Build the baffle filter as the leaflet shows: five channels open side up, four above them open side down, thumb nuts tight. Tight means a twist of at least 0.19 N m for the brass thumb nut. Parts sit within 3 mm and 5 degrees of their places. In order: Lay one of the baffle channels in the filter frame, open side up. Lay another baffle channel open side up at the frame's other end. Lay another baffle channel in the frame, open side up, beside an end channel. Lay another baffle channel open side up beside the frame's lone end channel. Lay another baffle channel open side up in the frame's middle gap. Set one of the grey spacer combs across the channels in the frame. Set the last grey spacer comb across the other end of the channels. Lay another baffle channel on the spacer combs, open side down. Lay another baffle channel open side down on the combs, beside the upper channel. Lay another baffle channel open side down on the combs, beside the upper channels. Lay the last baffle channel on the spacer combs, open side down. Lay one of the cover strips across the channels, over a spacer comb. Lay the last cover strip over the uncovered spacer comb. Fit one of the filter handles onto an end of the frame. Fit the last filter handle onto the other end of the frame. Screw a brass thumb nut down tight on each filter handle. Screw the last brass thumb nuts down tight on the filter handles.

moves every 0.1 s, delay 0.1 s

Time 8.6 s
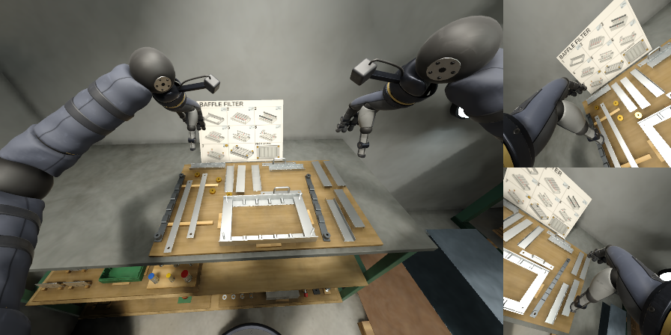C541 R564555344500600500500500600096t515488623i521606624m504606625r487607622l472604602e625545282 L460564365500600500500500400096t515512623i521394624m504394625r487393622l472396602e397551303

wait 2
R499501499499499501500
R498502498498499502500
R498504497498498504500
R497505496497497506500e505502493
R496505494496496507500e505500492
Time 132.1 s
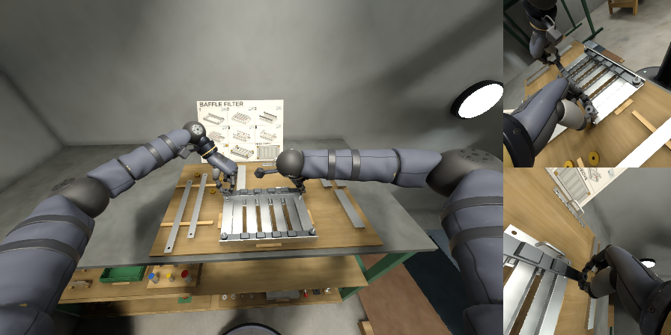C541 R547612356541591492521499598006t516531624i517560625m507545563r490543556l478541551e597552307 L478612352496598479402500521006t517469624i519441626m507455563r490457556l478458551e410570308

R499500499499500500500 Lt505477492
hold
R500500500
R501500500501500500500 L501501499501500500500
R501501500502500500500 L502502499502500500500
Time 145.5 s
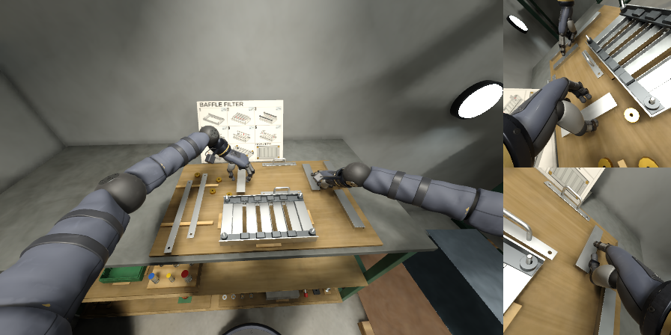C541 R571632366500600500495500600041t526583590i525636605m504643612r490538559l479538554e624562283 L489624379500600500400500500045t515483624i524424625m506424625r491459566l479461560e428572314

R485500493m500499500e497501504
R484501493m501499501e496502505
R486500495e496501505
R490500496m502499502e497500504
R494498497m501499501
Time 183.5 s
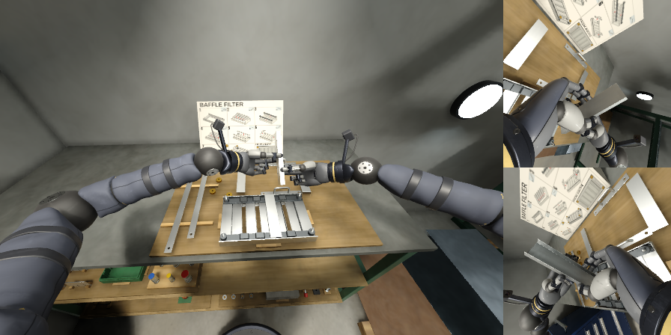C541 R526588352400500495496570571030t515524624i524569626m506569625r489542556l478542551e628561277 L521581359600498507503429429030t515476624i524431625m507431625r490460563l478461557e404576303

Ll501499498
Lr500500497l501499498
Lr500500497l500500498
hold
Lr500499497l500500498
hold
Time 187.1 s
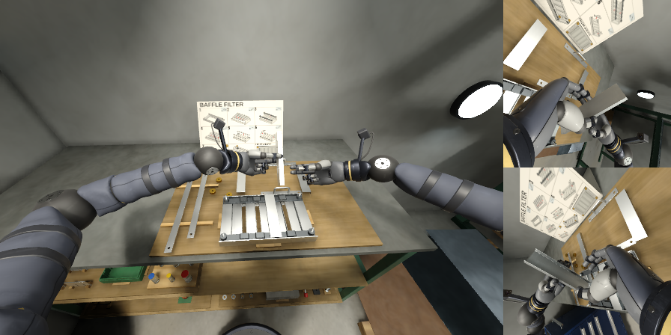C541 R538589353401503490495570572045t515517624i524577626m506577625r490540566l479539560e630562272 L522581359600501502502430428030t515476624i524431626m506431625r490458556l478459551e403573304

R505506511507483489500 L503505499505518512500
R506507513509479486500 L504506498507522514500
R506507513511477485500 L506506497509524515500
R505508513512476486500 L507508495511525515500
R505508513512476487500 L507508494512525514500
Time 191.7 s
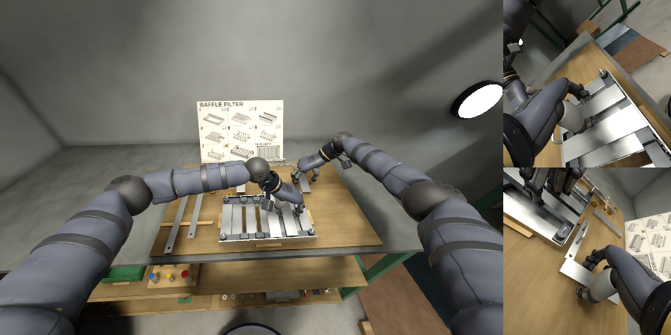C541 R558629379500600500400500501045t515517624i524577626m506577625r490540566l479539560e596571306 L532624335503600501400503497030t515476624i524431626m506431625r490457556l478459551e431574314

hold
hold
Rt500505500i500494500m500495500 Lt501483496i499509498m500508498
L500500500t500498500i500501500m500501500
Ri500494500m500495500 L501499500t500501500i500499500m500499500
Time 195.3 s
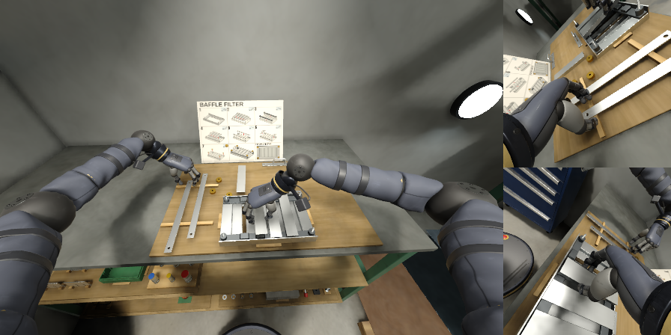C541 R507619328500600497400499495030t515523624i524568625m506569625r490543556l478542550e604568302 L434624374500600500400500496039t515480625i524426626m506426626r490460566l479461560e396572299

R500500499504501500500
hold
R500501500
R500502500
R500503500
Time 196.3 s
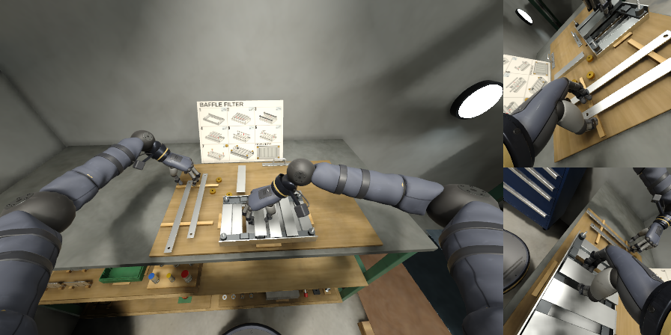C541 R507622328500600501400500496030t515523624i524568625m506569625r490543556l478542550e604569301 L434624374500600500400500496039t515480625i524426626m506426626r490460566l479461560e396572300

R500504499503500501500
R500505498503500501500
hold
R500501499501500500500
hold
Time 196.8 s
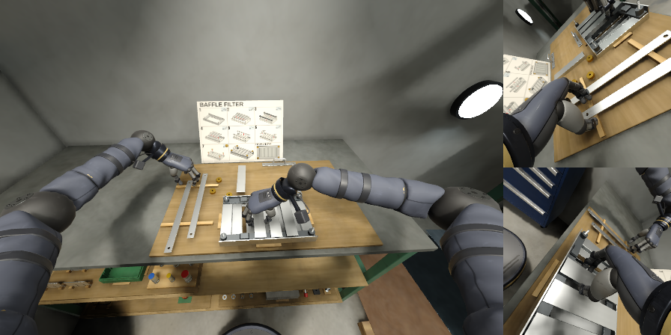C541 R507624328499600505400499496030t515523624i524568625m506569625r490543556l478542550e605570300 L434624374500600500400500496039t515480625i524426626m506426626r490460566l479461560e396572300

hold
Rt503523493i499488497m500490496
R500500500t501508499i500496499m500496499
R500499500t500499500i500501500m500501500
Rt500498500i500502500m500502500
R500499500t500497500i500503500m500503500
R500497500t500496500i500503500m500503500
R500492500
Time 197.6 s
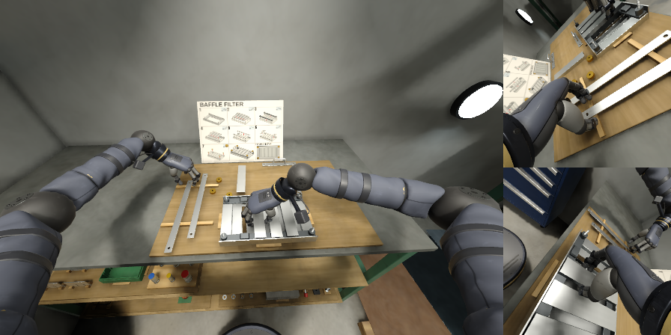C541 R507623328499600505400499496035t515521624i524571625m506572625r490543556l478542550e605570301 L434624374500600500400500496039t515480625i524426626m506426626r490460566l479461560e396572300

R499487502t500496500
R494484515r500500501l500500501
R488484530499501500500t500501500r500498504l500498504
R484491542498501499500r500499504l501497504e473494518
R482497550498501499500r500498507l501499503e465497520
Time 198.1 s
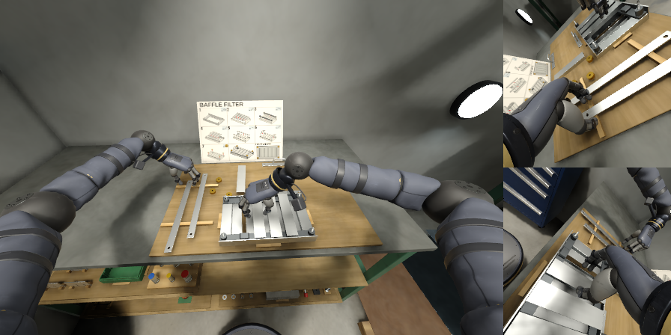C541 R503616337499600504400499497040t515518624i524573625m506574625r490542558l478541553e598567306 L434624374500600501400500496039t515480625i524426626m506426626r490460566l479461560e396572300

R481500552l501498503e460502519 L500500500
R481501551499501500500r500500504l501498503e456502518
R482506548499502500500r500500502e455503515
R483512544r500500502l501500502e454505512
R486515536500501500500
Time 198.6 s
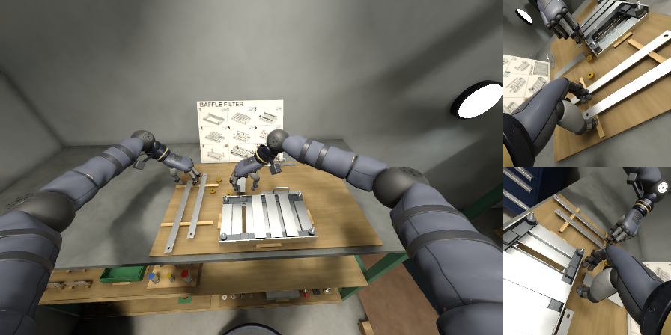C541 R494618364500600500400500499039t515519624i524573625m506574625r490541564l479538557e574568315 L434624374500600501400500496039t515480625i524426626m506426626r490460566l479461560e396572300

R490515527l500501501
R494511518r500500501l500501501
R497506511
R499502505l500500501
R499501502l500500501
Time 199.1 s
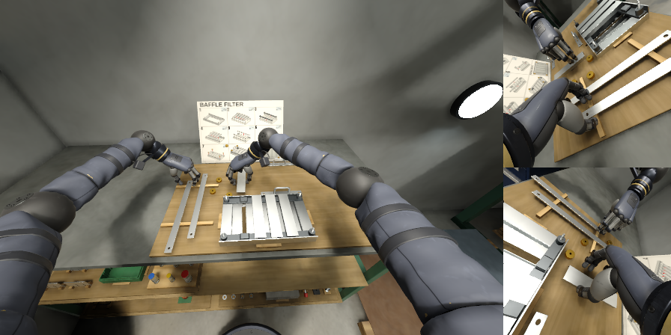C541 R490624375500600500400500499039t515519624i524573625m506574625r490540566l479539559e561570316 L434625374500600500400500496039t515480625i524426626m506426626r490460566l479461560e396572300

hold
hold
R501500499t500498500i500504500m500503500
R502501499
R502503500m500503500
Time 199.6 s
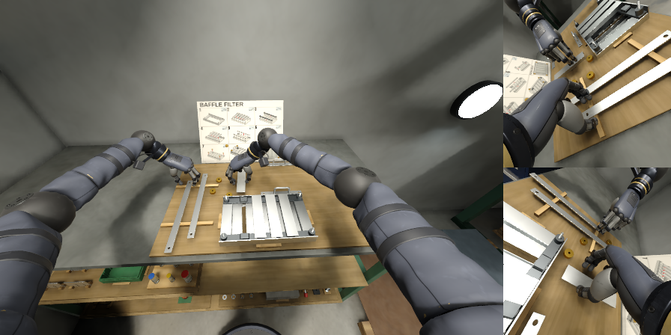C541 R489624375500600501400500499041t515519624i524575625m506575625r490540566l478539560e562570316 L434625374500600500400500496039t515480625i524426626m506426626r490460566l479461560e396572300

R501504500
R500505500t500499500
R500506500
R500506500
R501505500
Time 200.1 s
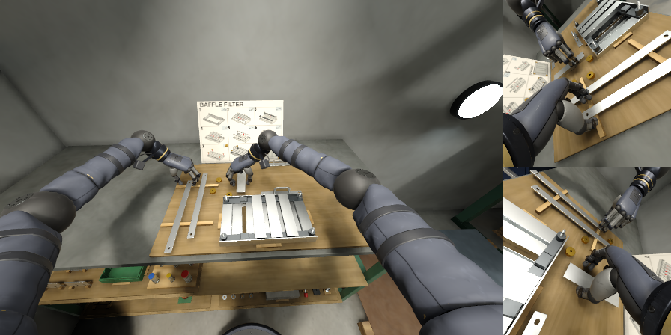C541 R490627375500600500400500500045t515517624i524577625m506577625r490540566l478539560e561572316 L434625374500600500400500496039t515480625i524426626m506426626r490460566l479461560e396572300

R501505499
R500505499
R500505500
R500503500
hold
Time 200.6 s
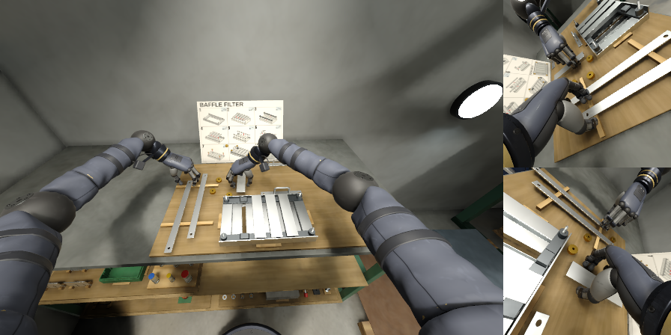C541 R490629375500600500400500500045t515517624i524577625m506577625r490540566l478539560e561573316 L434625374500600500400500496039t515480625i524426626m506426626r490460566l479461560e396572300

hold
hold
R500500500t500505500i499495500m500495500
hold
Ri500495500m500495500
Rt500504500i500495500m500495500
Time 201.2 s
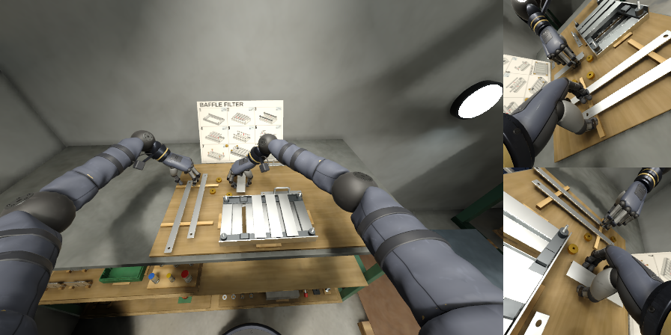C541 R490630375500600500400500500036t515521624i523572625m506572625r490540566l478539560e561573315 L434625374500600500400500496039t515480625i524426626m506426626r490460566l479461560e396572300

Rt500503500i500495500m500495500
Rt500500501i500495500m500495500
Rt501505499i500497499m500497499
Rt502518496i499493498m500493497r500500497l500501498
Rt503530491i498489497m499489495l501500497
Rt503530490i498487496m499487495r500500497l501501497
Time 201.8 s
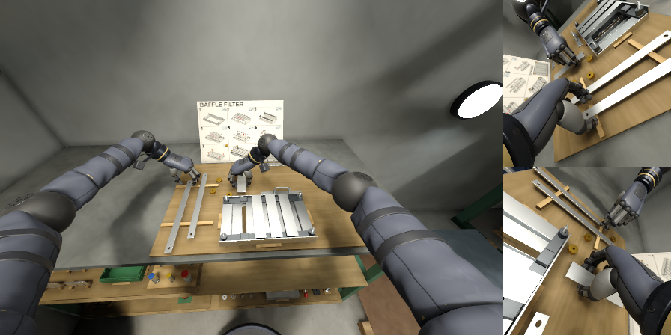C541 R490630375500600501400500499031t515523624i524569625m507569625r490540565l478539559e561573315 L434625374500600500400500496039t515480625i524426626m506426626r490460566l479461560e396572300

R500496499t503530490i498485496m499485495r500500497l501501497
R500489499r500500497
R501478494499499500500l500500498
R502468483t502529490i499484496m500485494r500500497l500500498e524482501
R504469467e538484499
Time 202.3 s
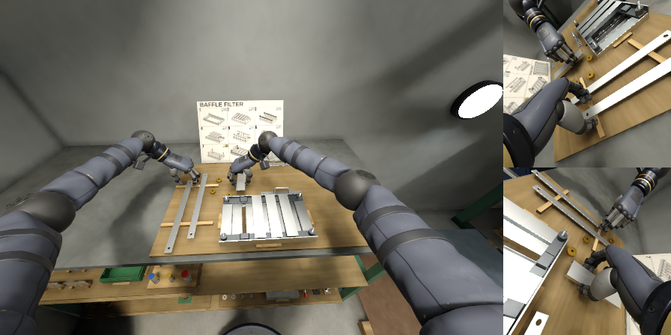C541 R490623373500600500400500499030t515524624i523569625m506569626r490540561l479540555e566569316 L434625374500600500400500496039t515480625i524426626m506426626r490460566l479461560e396572299

R506482451499499500500r500501497l500501498e544493494
R507492442498498500500e543498490
R507496440e538499489
R506497441498499500500r500501498l500501498e533497489
R505498443498499500500
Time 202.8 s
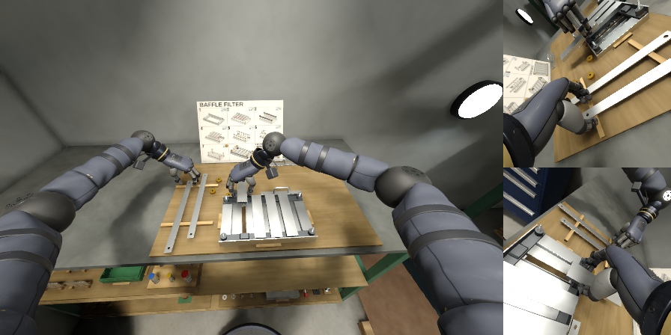C541 R493616345500600498400500497030t515524624i524568626m507569626r490541558l478541552e588566311 L434624374500600500400500496039t515480625i524426626m506426626r490460566l479461560e396572300

R505500451498498500500
R504505461r499502499
R503509474
R501510486499500500500
R500507494
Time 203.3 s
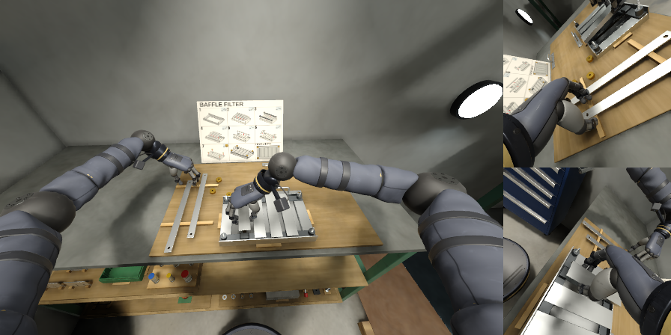C541 R495618324500600497400500495030t515524624i524568626m507569626r490543556l478542551e595568307 L434624374500600500400500496039t515480625i524426626m506426626r490460566l479461560e396572300

R500503498
hold
hold
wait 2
R500500500502500500500
R500500500503501501500
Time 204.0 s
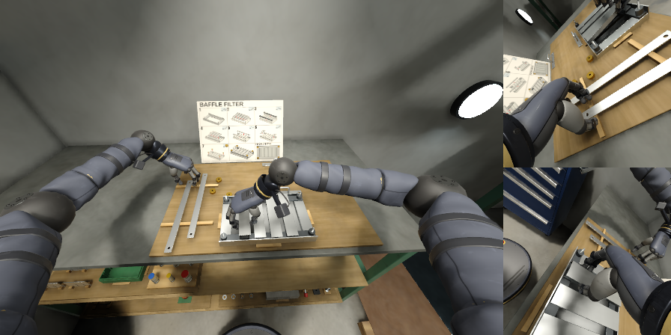C541 R495619323500600496400500495030t515524624i524568626m507569626r489543556l478542551e595568307 L434624374500600500400500496039t515480625i524426626m506426626r490460566l479461560e396572299

R500500500504502501500t504530490
hold
R500501499
R500502500
R500503500
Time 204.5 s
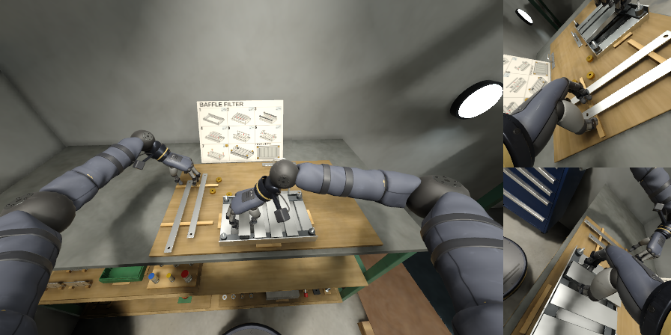C541 R495620323499600500400499497030t515524624i524569626m507569626r489543556l478542551e596568307 L434624374500600500400500496039t515480625i524426626m506426626r490460566l479461560e396572300

R500503500e501498500
R500503501
R500503502501500500500
R500505500
R500505499502500500500
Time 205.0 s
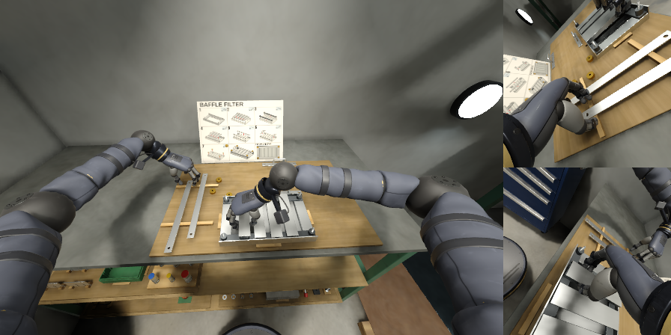C541 R495622324499600501400499497030t515524624i524569626m507569626r489543556l478542551e596569307 L434624374500600500400500496039t515480625i524426626m506426626r490460566l479461560e396572300

R500505499503500500500
R500505499503500501500
R501503499502500501500
R501501499501500500500
hold
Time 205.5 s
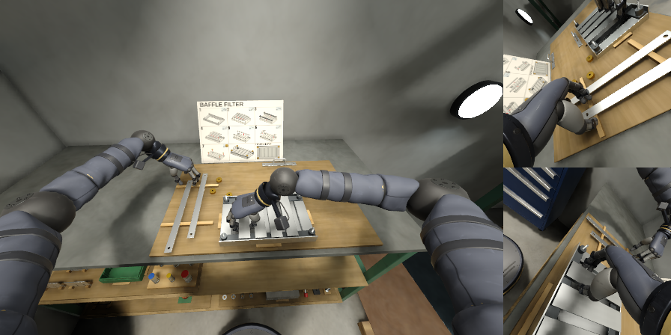C541 R495624324498600505400499497030t515524624i524569626m507569626r489543556l478542551e597569306 L434624374500600500400500496039t515480625i524426626m506426626r490460566l479461560e396572300

hold
Rt502518496i499491498m499491497
R500500500t500503500i500498500m500498500
R499499500t500499500i500501500m500501500
Rt500498500i500503500m500503500
R500499500t500497500i500504500m500504500
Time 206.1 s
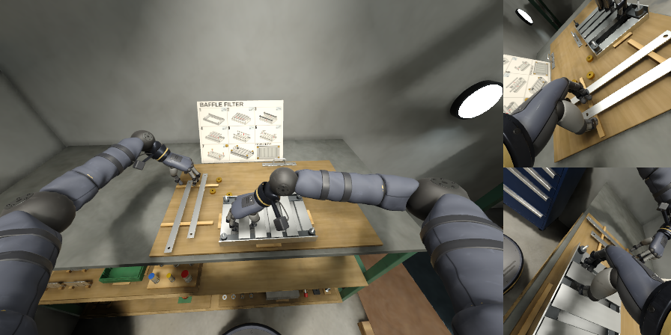C541 R495624324499600505400499497034t515522625i524570626m507571626r489543556l478542551e596569306 L434624374500600500400500496039t515480625i524426626m506426626r490460566l479461560e396572300

R500498500t500496500i500504500m500504500
R501493500t500495500
R501489499
R501488500t500495500
R501490500t500499500r500498502l500499502
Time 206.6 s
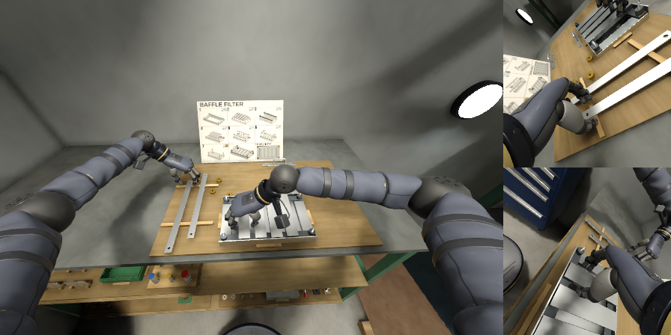C541 R495620324499600505400499497042t515517624i524574626m507575626r489543556l478542551e597567307 L434624374500600500400500496039t515480625i524426626m506426626r490460566l479461560e396572300

Rt500502500r500499504l500499503
Rm499499500r500498507l501498506
Rm499499499l501499504
Ri499499500r500500504
Rt500501500r500500502l500500502
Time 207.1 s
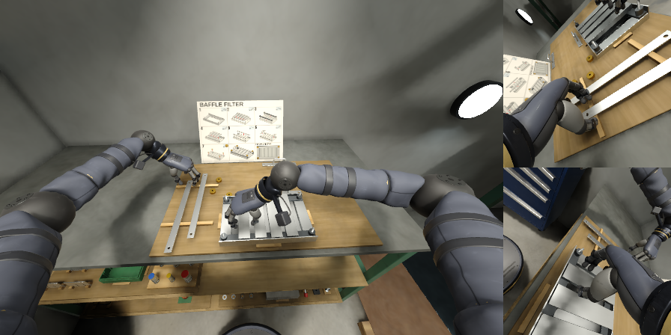C541 R495619324499600505400499497040t515519624i524574626m506574625r490541563l478540556e597567306 L434624374500600500400500496039t515480625i524426626m506426626r490460566l479461560e396572300

Rr500500502 Lt499503501i499495501m500505498
Lt499513502i497485502m499518487
Rr500500502l500500501 Lt499523500i495478500m499529467
Rr500499501 Lt500527498i493474497m500524457
R500499500l501500501 Lt501521497i494482496m501512464
Rr500499501 Lm501503480
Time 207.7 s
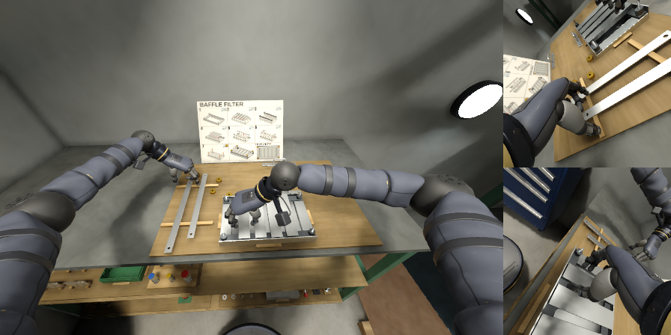C541 R495619324499600505400499497039t515520624i523573626m506574625r490541565l478540558e597567306 L434624374500600500400500496062t514505625i518400626m505456587r490460566l479461560e396572300

hold
Rl500499501 Lm500500497
hold
Ri500501500
Rt500497501i500505501m500496498
Rt499487501i497516501m499483488
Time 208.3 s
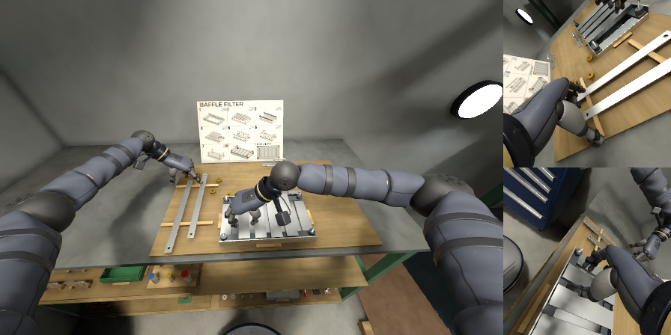C541 R495618324499600505400499497040t515519625i523575626m506573625r490540566l478539560e597567306 L434624374500600500400500496071t516512623i515397625m506456574r490460566l479461560e396572300

Rt500477500i495524500m499471468
Rt500474498i493522498m500475458
Rt500479498i494517497m501487463
hold
Rt500495499
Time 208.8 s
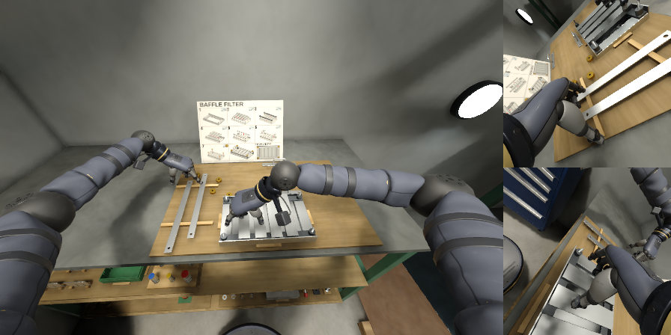C541 R495618324499600505400499497069t515490623i516604624m506543577r490540566l478539560e597567306 L434624374500600500400500496071t516512623i515397625m506456574r490460566l479461560e396572300

Rm500500498
Ri500501500m500500499
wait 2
R493498498t500513502i500492502 Lt500487502i500508501
R484495497501500500500t500516500i500488501 Lt500483500i500512500
R470494495502500500500t500515499i500488501 L500501500t500485499i500510500
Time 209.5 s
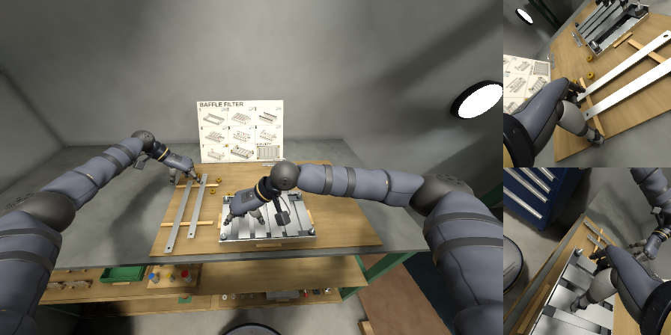C541 R493618323499600505400499496063t515494624i515600626m506543575r490540566l478539560e594567308 L434624374500600500400500496062t516506624i515403626m506456574r490460566l479461560e396572300

R456495493503500500500t500510494i500493499e463495517 L499502500t499490493
R447497491503500500500t501510488i500491490e452495518 L499502500t500489487i500507489
R442498489504499500500t501510485i500489485e444496516 Lt500489485i500512483
R441500489504499500500t501510487i501489483 L500501499t501489488i501511483
R442503490504500500500t501511493i501491490 L500502499t501490494i501509491
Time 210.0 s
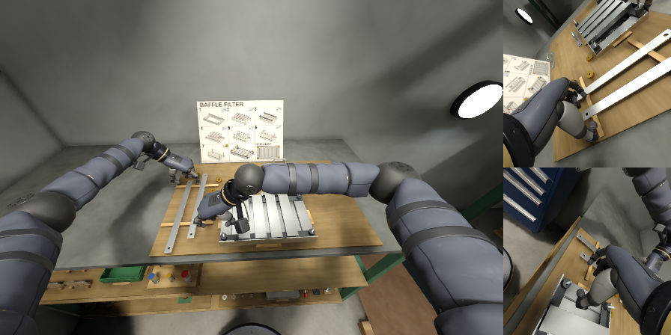C541 R467616319499599511400500496033t516514611i515581614m506543575r490540566l478539560e568565316 L434625374500600500400500496032t516485610i515420613m506456574r490460566l479461560e396572299

R447512490504500500500t500503497i501491496 L500502500t501494498
R452520491504500500500t500505499i500497499e453518496 Lt501496499i501505499
R461521493503500501500t500502500i500496500e462525492 L501501500t500500499i500501499
R470517495502500501500i500498500e471520492 L501501500t500495498i501506498m500500498r500500498l500499498
R480512497 Lt499500500i500501500m500501500r499500500l501500500
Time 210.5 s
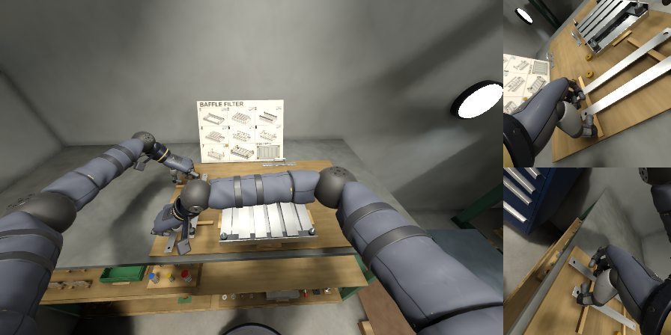C541 R441624315500599516400500496020t516522606i517572608m506543575r490540566l478539560e544573314 L434626374500600500400500496020t517477606i517428607m506456574r490460566l479461560e397573300

R488507497t500501499i501496498m500500499r500500499l501500499 L500501499t500497499i501507498m500500499r500500499l500500499
R495503499t500501500i500500499m500501500r501500500l501500500 Lt500502501i500499501m500500501r500500501l500500501
Ri500501500m500501500
R501500500m500500501
hold
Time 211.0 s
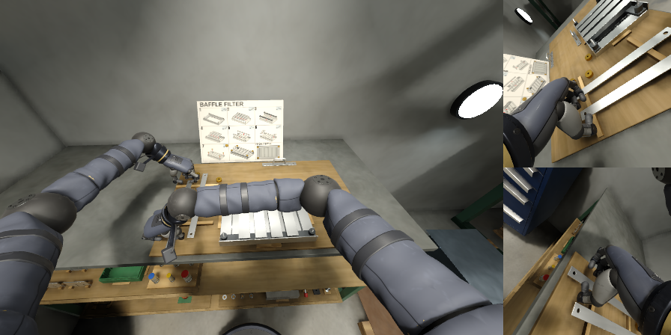C541 R437626314499599517400500496018t517524606i517570607m506544574r491540566l479539559e540574314 L434626374500600500400500496018t517476606i517430607m506456574r490460566l478461559e396573299

Rr499500500 L500500500
hold
Rm500500499
R501501500 L501501500
R501503500 L502503500
R500505500 L502504500
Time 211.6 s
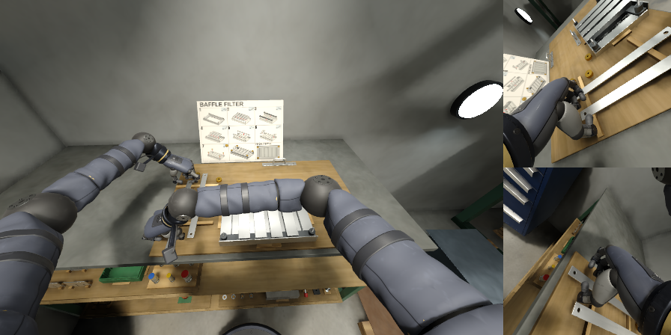C541 R437627314499599517400500496018t517524607i517571607m506544574r490540566l479539560e541575314 L434627374500600500400500496019t517477606i517430607m506456574r490460566l478461560e397573300

R500505500 L501505500
R500505500 L500505500
R500506500e501510497 L500504500
R500506500e501513496 L500504500
R501506500501500500500e501513496 L500504500
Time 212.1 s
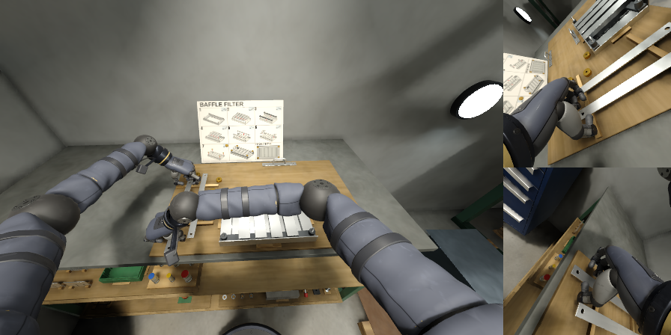C541 R437630314499599517400500495018t517524607i517571607m506544574r490540566l479539560e541579312 L435630374500600500400500496019t517477606i517430607m506456574r490460566l478461560e397574300

R501505500 L500504500
R500505499 L500505500
R500503500 L501505500
L501504500
L500502500
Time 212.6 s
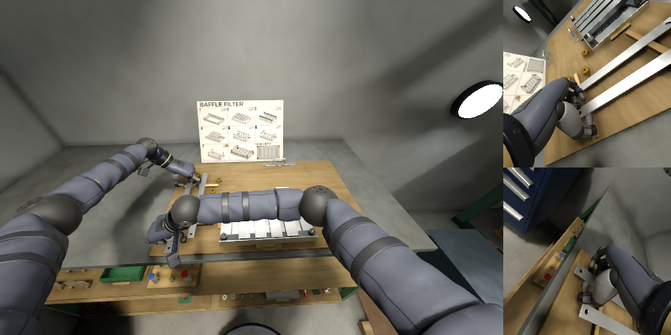C541 R437632314499598518400500495018t517524607i517571607m506544574r490540566l479539560e541581312 L435632374500600500400500496019t517477606i517430607m506456574r490460566l478461560e398575300

hold
hold
Rt501505500i501495500 Lt501495500i500505500
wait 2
Ri500495500 Li500505500
Lt500499500
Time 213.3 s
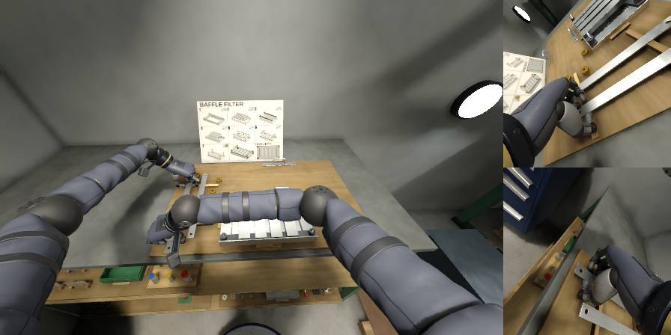C541 R437632314499598518400500495011t517528607i518566607m506544574r490540566l479539560e541581312 L435632374500600500400500496012t517472606i517434607m506456574r490460566l478461560e398575300

Rt500501500i500495500 Lt500498500i501505500
Rt500503500i501495500 Lt500497500i501505500
Rt500500499i500499500 Lt500499500i500501500
Rt500502498i501497498m500500499r500501499l500500499 Lt500497498i500503498m500500499r500500499l501500499
Rt500503498m500500498r500501498l500500498 Lm500500498r500500498l501500498
R500497500t501504499i501495498m500500497r500500497 L500497500t501496498i501505498m500500497r500500497
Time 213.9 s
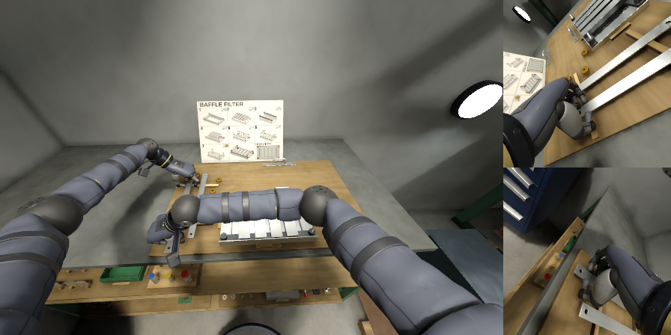C541 R437632314499598518400500495008t518529606i518562608m506543573r490540565l479539559e541581312 L435632374500600500400500496008t517470606i518437608m506456573r490460565l479461559e398575300

R500490499t500504499m500500497r500500497l500500498 L501490500i501506498m500500497r500500497l500500498e497492500
R508482501500497500500t500505498i501493497m500500497r500500497l500501498 L503482500500497500500t500496498i501507497m500500497l500500498
R523476502500491500500t500506497i501493497m500500497l501501498 L506476500500491500500t500495498i501507497m500500497r500499498l500500498
R539477505500486500500 L509477500499486500500
R550481508500482500500t500508496i501491496m500500498r500501498l500501498 L513481501500482500500t500493497i502509496m500500498r500499498l500499498
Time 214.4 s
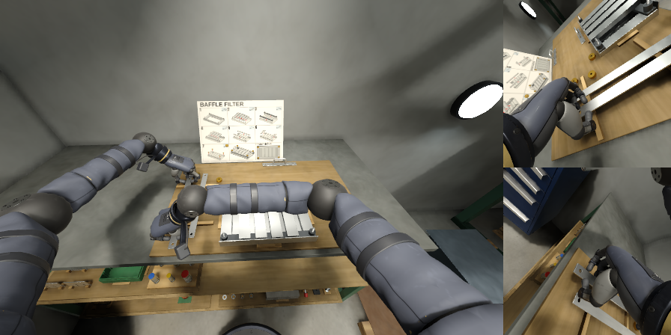C541 R446623315497598517401500484008t518530607i518562608m506544568r490540562l479540556e550576315 L437623374500600500401500484008t518470607i518438608m506456569r490459562l479461556e394571298

R555484511499480500500 L515484500500480500500
R555485512499480500500t500509496i501490495m500501498r500501498l500501498 L515485497500480500500t500491496i502510495m500499498r500499497l500499498
R555487513500479500500 L515487495500480500500
R556491515500479500500t501510495i502489494m500501498r500501498l500500498 L516491494500479500500t501490495i502511494m500499498r500499498l500499498e488490490
R556495518500478500500 L517495492500479500500
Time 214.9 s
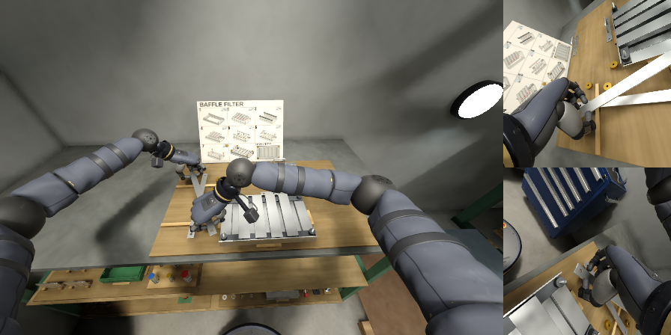C541 R475616321491598515414500448009t518530607i518562608m506545566r490542559l478541553e576575313 L445617373500600500415500448008t518470607i518438608m506455566r490458559l478459553e387567293

R556498520500478499500t501511494i502488493m500500498r500501498 L519498491500478499500t501488494i502512493m500500498r500499498
R555499521499478499500e524497493 L521499489500478500500
R553500522499478500500t501512494i503487493m500500498r500501498l500501499e520495494 L522500488500478500500
R553500525500477500500 L523500486500478500500
R553500526500477499500 L526500485500477500500i502513493m500500499r499500499l500500499
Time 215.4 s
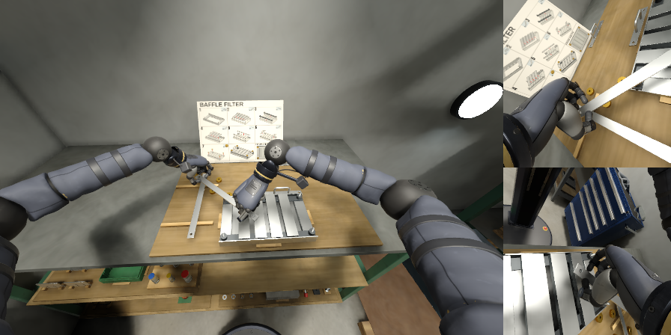C541 R504616332485598510443500418009t519530607i519562608m506545563r490543557l478542551e588574309 L456616367500600500443499418008t518470607i518438608m506455564r490457557l478459552e385564291

R552500527500477499500 L529500484500476500500
R551500529500476500500 L531500483500476500500
R549500530500475500500e493488506 L532500482500476500500
R546500529500476499500e490481508 L534500482500476500500
R539501526500479499500e488477509 L532501484500478500500
